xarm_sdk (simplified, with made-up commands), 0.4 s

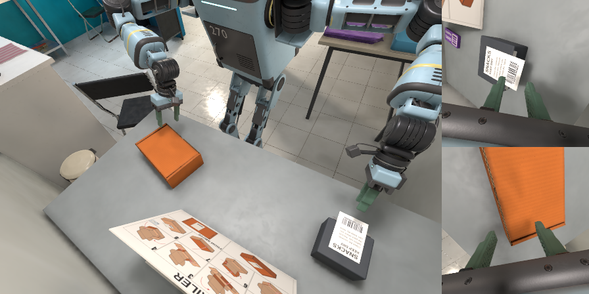R 480 -8 137, 31 -2 -95, 95 -4 31, 66. L 330 686 134, 53 11 -84, -83 -16 -54, 34. Base. Camera 699 587 700, -37 -47 -80, -69 72 -11
right.set_servo_cartesian([480.3, -7.7, 136.6, 161.7, 0.5, 87.4])
right.set_gripper_position(508)
left.set_servo_cartesian([329.8, 685.7, 134.4, -147.5, 0.3, -78.8])
left.set_gripper_position(263)
base.move(0.0, 0.0, 0.0)

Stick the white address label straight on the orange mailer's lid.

right.set_servo_cartesian([480.3, -7.2, 136.5, 161.7, 0.5, 87.4])
left.set_servo_cartesian([349.1, 695.4, 102.8, -147.5, 0.3, -79.4])
base.move(-0.1, 0.1, 0.0)
